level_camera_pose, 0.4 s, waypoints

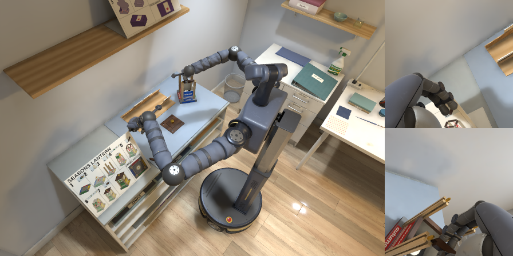R 4 1191 1337, 13 99 12, -26 -8 96, 7, tips 15 34 124, 23 57 125, 7 57 125, -10 43 56, -22 42 51. L -251 1098 809, 0 100 0, 84 0 -55, 25, tips 15 -27 124, 24 -67 125, 7 -67 125, -10 -41 66, -22 -39 59. Base. Camera 1415, 3 79 61, 100 -4 0
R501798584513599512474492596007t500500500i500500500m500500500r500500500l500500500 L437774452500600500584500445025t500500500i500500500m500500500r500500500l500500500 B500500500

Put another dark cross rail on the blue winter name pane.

R501809584502600504475496597000t501513496i498493498m500495498l501500500 Lt500501500
